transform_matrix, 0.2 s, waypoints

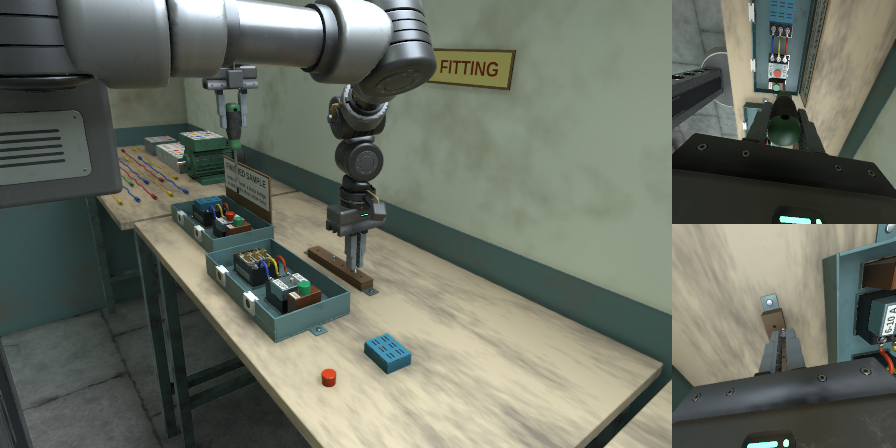R 540 -76 876, 0 0 -100, -100 -7 0, 8. L 426 259 1111, 1 1 -100, 100 -5 1, 34. Camera 73 -736 1272, 50 78 -36, 85 -53 2
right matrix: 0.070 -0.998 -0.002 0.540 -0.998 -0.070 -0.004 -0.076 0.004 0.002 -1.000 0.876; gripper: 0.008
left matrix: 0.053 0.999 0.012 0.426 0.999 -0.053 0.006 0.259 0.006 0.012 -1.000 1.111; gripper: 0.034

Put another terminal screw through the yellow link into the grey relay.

right matrix: 0.070 -0.998 -0.005 0.494 -0.998 -0.070 -0.005 -0.068 0.004 0.005 -1.000 0.898; gripper: 0.000
left matrix: 0.053 0.999 0.013 0.425 0.999 -0.053 0.006 0.259 0.007 0.013 -1.000 1.112; gripper: 0.000
